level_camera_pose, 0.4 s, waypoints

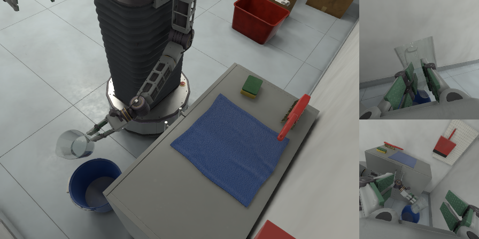R -435 481 759, 67 37 -65, -65 -14 -75, 112. L -292 922 505, -81 28 -51, -58 -32 75, 20. Camera 1563, 7 83 55, 100 -8 0
R391620440567537435435486425112 L427731376419528449442468575020

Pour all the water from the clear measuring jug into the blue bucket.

L424754381422542454437448559000
